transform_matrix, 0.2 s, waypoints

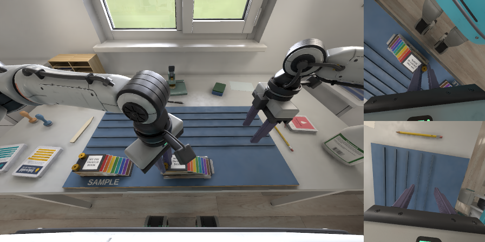R 418 -256 88, 0 0 -100, -100 -1 0, 66. L 293 52 80, 0 -1 -100, -80 61 0, 17. Base. Head 0 49. Camera 148 0 451, 66 0 -75, 0 -100 0
right matrix: 0.011 -1.000 -0.001 0.418 -1.000 -0.011 0.003 -0.256 -0.003 0.001 -1.000 0.088; gripper: 0.066
left matrix: -0.606 -0.796 0.000 0.293 -0.796 0.606 -0.005 0.052 0.004 -0.003 -1.000 0.080; gripper: 0.017
base: 0.000 0.000 0.000
head: 0.001 0.850

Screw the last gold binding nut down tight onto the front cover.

right matrix: 0.011 -1.000 -0.002 0.418 -1.000 -0.011 0.002 -0.256 -0.002 0.002 -1.000 0.087
left matrix: -0.905 -0.426 -0.003 0.293 -0.426 0.905 -0.005 0.053 0.005 -0.003 -1.000 0.079; gripper: 0.012
